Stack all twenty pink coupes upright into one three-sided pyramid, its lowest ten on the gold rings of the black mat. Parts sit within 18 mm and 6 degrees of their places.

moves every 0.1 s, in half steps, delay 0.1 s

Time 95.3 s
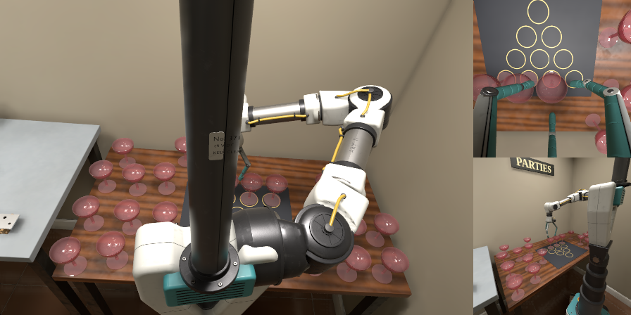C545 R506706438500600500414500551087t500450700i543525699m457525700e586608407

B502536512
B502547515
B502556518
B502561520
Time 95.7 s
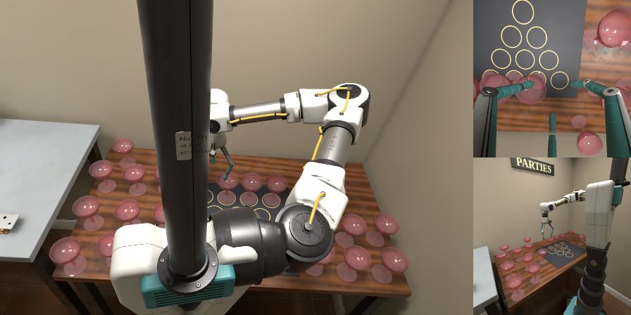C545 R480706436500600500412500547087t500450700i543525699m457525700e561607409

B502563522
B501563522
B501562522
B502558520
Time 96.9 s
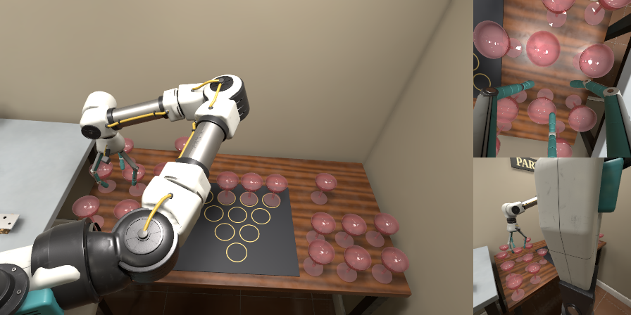C545 R416706425500600500407500536087t500450700i543525699m457525700e503608407

hold
hold
hold
hold
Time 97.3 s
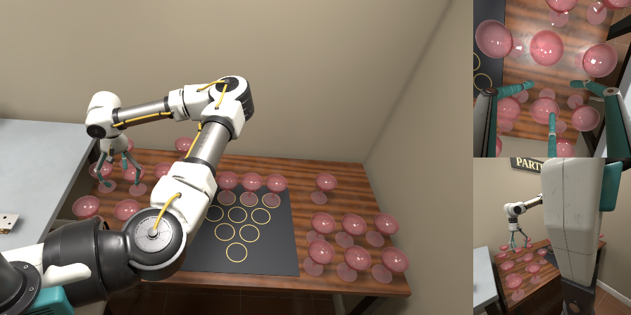C545 R416706425500600500407500536087t500450700i543525699m457525700e502608407

hold
hold
hold
R506478506
R514462520500502500500
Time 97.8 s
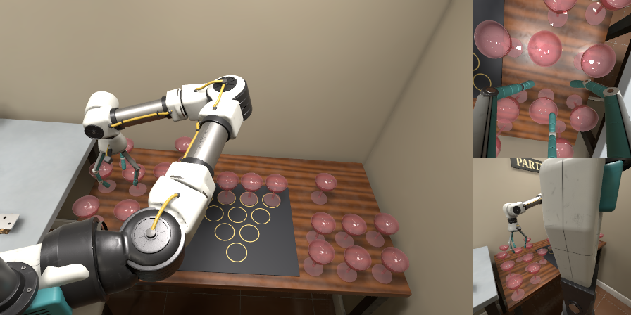C545 R416706425500600500407500536087t500450700i543525699m457525700e502608407

R536452549500504500500
R558458576500506500500
R575472597500508500500e542500483
R582486608500508500500e537506486
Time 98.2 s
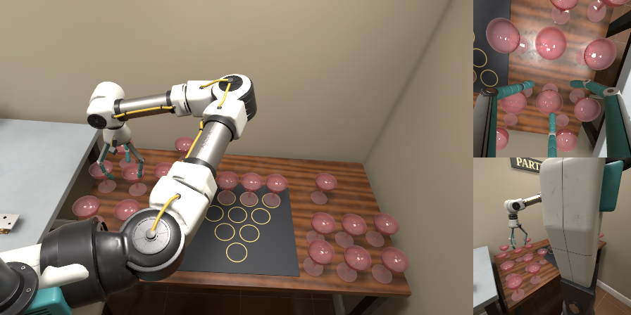C545 R422700433500600500407500538087t500450700i543525699m457525700e508606404

R585500611500510500500e527510491
R585508613501510498500
R585516611503510499500
R585520611503508499500
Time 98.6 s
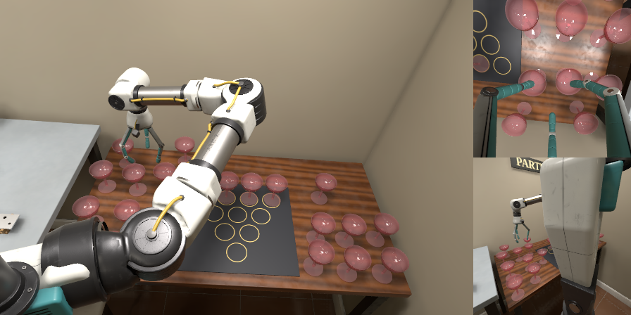C545 R435700452500600499410500543087t500450700i543525699m457525700e511608403

R585524611503508499500
R583526611503508499500e488524509
R580528608503510499500e473524516
R575528599503508499500
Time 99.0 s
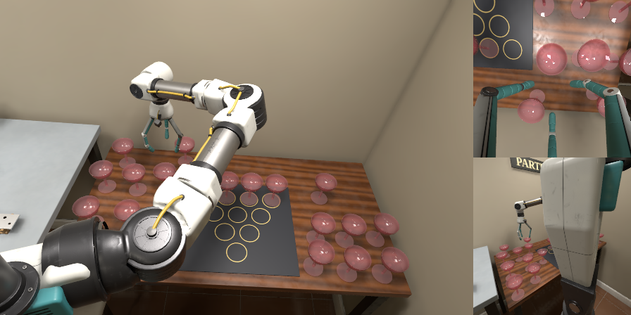C545 R451705472500600499412500548087t500450700i543525699m457525700e510612404

R562524582503508499500
R548520562
R531510539
R516506521
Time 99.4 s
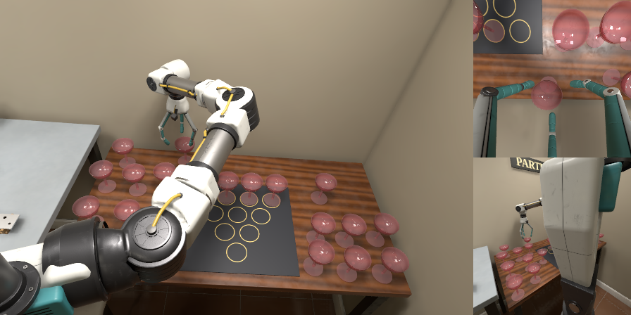C545 R459708484500600500414500550087t500450700i543525699m457525700e506615406

hold
R502498501500500500500
hold
hold
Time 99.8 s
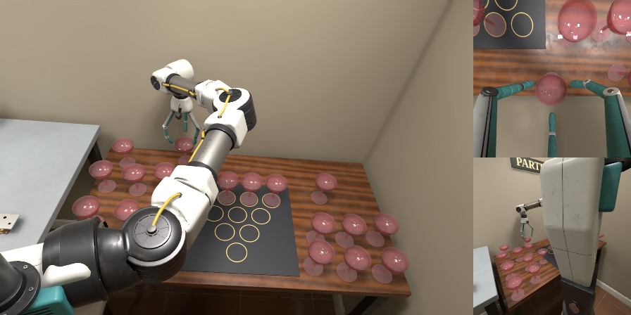C545 R460709486500600500414500551087t500450700i543525699m457525700e505616407

hold
R501518498
R503538499
R503552499
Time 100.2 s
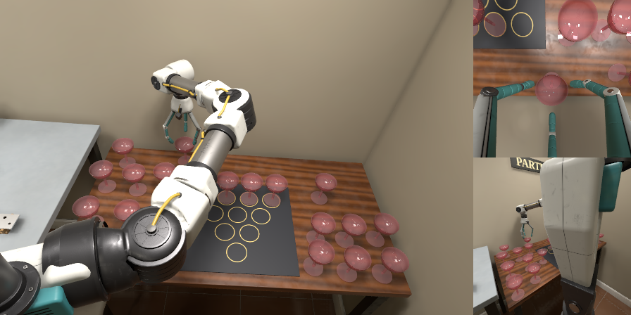C545 R461713486500600500414500551087t500450700i543525699m457525700e505617407

R501550498
R499538497e488520504
R499526497e488512504
R499514497
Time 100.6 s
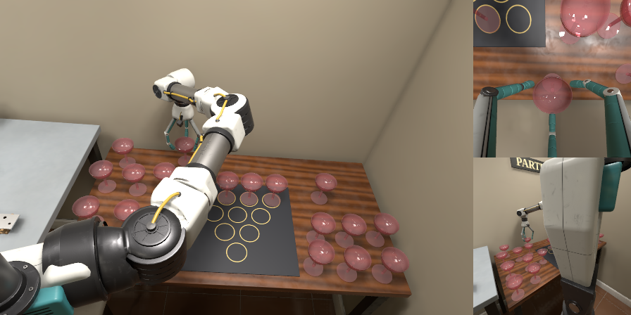C545 R461719486500600500414500551087t500450700i543525699m457525700e504621408

hold
hold
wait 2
Rt500505500i496497500m504497500
hold
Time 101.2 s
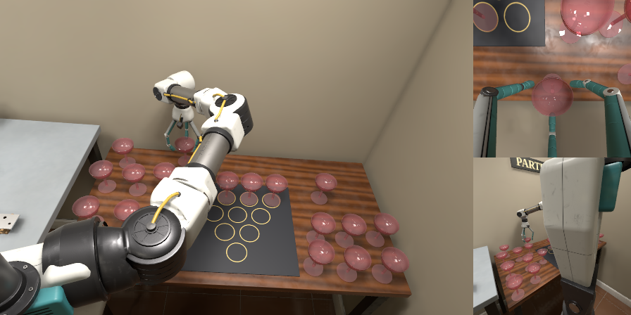C545 R461720486500600500414500551085t500451700i543524699m458525700e503621408

Rt500505500i496498500m504497500
Rt500501500i499500500m501499500
Rt500505499i494497499m506497499
Rt500502500i498499500m502499500
Rt500502500i497498500m503499500
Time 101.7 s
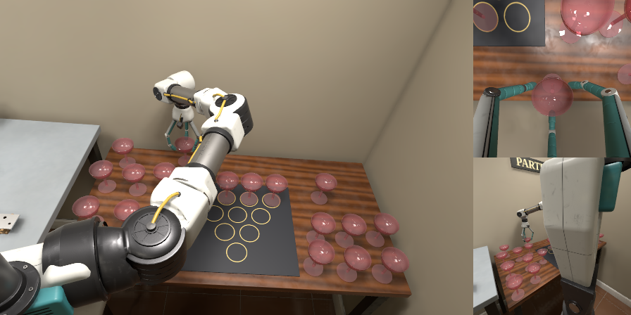C545 R461720486500600500414500551074t500457700i538522699m463521700e503621408

Rt500504500i495497500m505497500
R500486494t500505499i494497499
R503468486m505497499
R511444470
R523422447i495496500
R534412423500502500500
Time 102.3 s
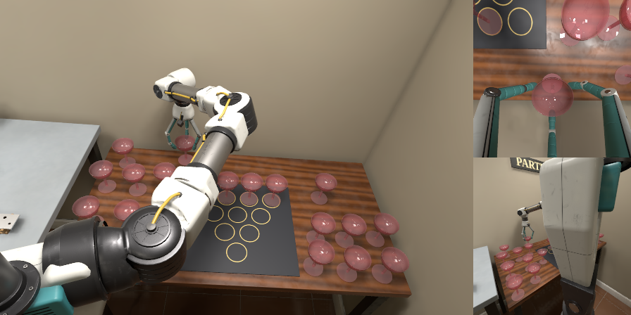C545 R463714483500600500414500551073t500458699i538522699m463521699e509617405

R541410409
R545416397e599462438
R547422394
R548428390
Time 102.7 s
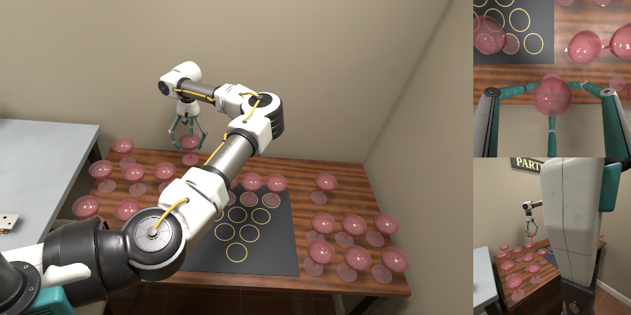C545 R470700468500600501414499551073t500458699i538522700m463521699e526611395

R551434387
R551444387
R549454388
R542466402e568514429
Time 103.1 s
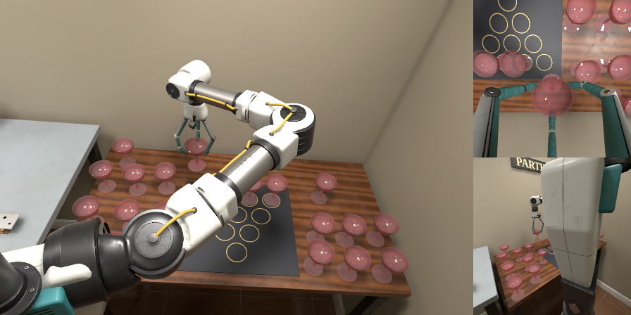C545 R478691450500600501414499551073t500458699i538522700m463521699e541611382

R533476420e550512444
R522486444e533510461
R512494466e519508477
R507496481
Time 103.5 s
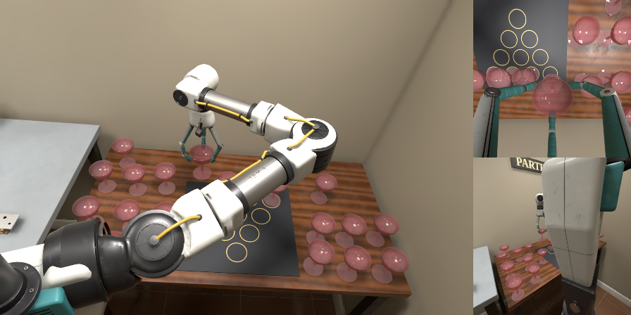C545 R483689440500600500414500551073t500458699i538522700m463521699e548613375

hold
hold
hold
hold
R499518497
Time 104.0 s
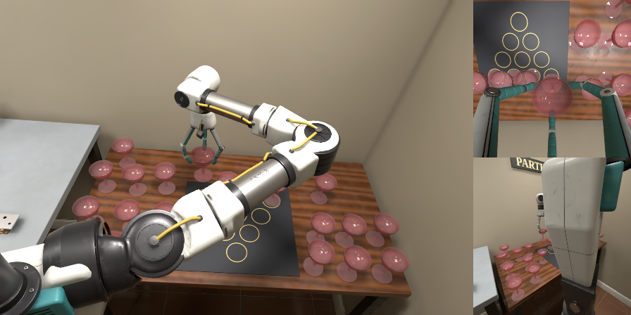C545 R484689439500600500414500551073t500458699i538522700m463521699e549613374

R499542496
R499580496
R499604497
R499616497
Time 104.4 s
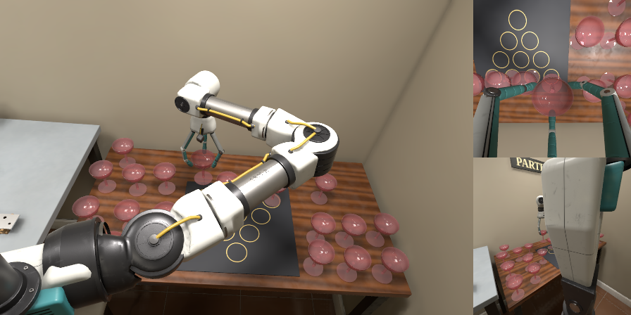C545 R484697439500600500414500551073t500458699i538522700m463521699e549616375

R499612497e496520511
R499592496
R499568496
R499542496
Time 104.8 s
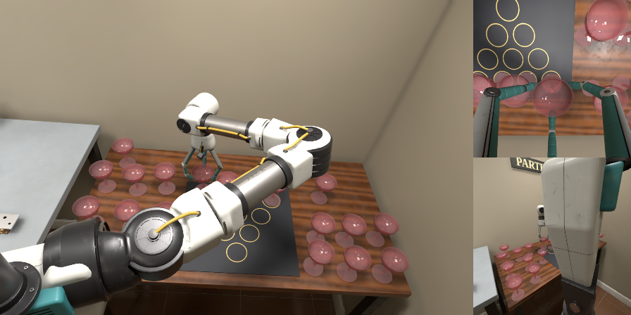C545 R484716439500600500414500551073t500458699i538522700m463521699e547619377

R497524497
hold
hold
R499498497
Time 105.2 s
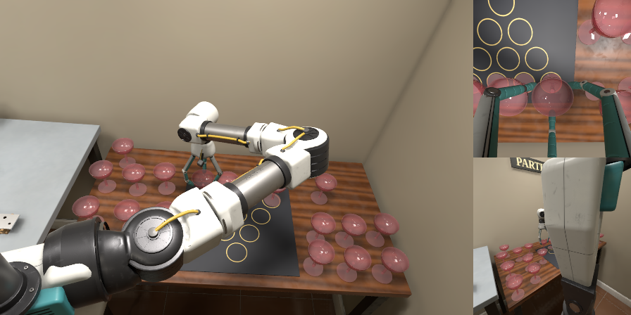C545 R484719439500600500414500551073t500458699i538522700m463521699e547619377

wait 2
R499498497t500502500i497498500m502499500
R499500497t500500499i500500501m500500501
Rt500499500i501500500m499500500
R499498497t500498500i502501499m499501499
R499490497t500498500i502501499m498501499
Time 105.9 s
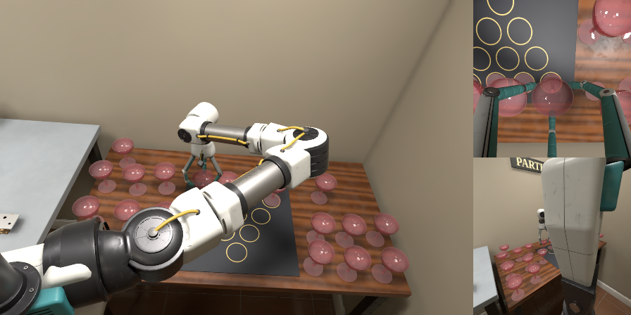C545 R484719439500600500414500551075t500456699i538522700m462521700e547619377

R499482497t500497500i503502500m497502500
R499468497t500495500i504503500m495503500
R497454497
R488424498i502501500
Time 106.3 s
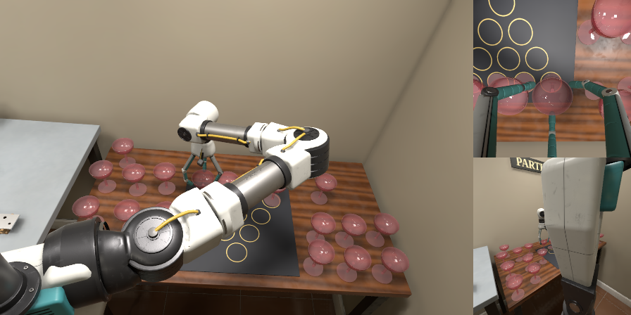C545 R484716439500600500414500551086t500451699i543525699m458525699e547619377

R473400499
R442400501t500499501e480466520
R409416504e456458546
R383448507
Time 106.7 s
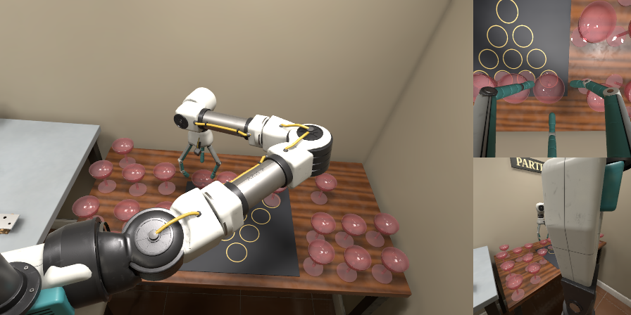C545 R479703439500600500414499551088t500450699i544525700m457525699e545614379

R368472508
R359492507
R358504504
R358512504e400486572
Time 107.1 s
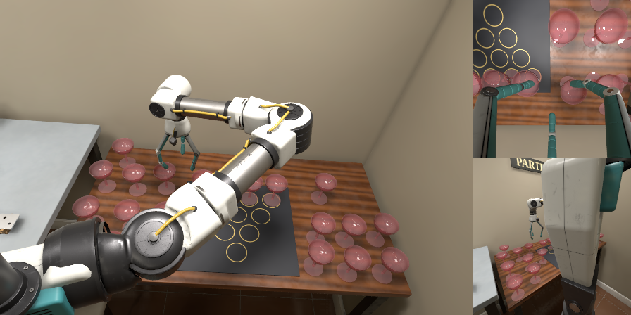C545 R455698441500600500414501551088t500450700i544525700m457525699e531610392

R359516507502498501500e395486566
R359516507
R359518507
R359518507
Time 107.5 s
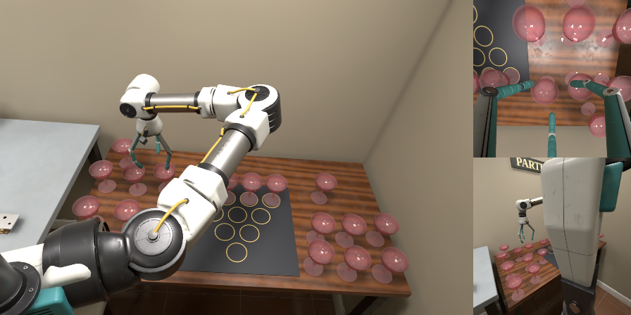C545 R433702442501600500414501551088t500450700i544525700m457525699e512608403

R360520505
R360520505e377510541
R362522506e378514533
R364520506e378516526
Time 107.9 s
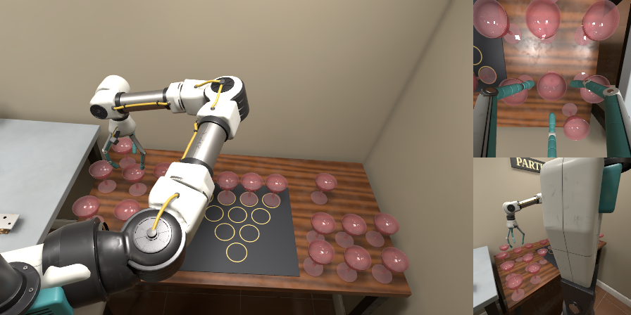C545 R413705443501600500414501551088t500450700i544525700m457525699e492609410

R373520505e383520519
R394514504
R421510501
R449506499
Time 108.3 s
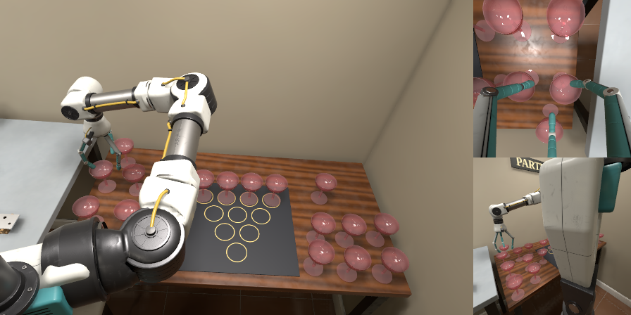C545 R392708445501600500414501551088t500450700i544525700m457525699e475612412

R471502498
R485500499
hold
hold
